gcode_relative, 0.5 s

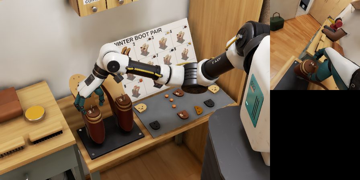R 522 -354 974, 0 0 -100, 90 43 0, 57, tips 15 11 125, 24 83 126, 6 83 125, -10 42 63, -21 39 58. Base. Camera 368 581 1912, -1 -73 -68, -100 6 -4

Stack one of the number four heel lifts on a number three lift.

G91 G1 X-56.1 Y-11.8 Z48.9 A0.2 B-0.1 C31.7 S57.5
M100 (ring) 0.0 -1.0 0.8
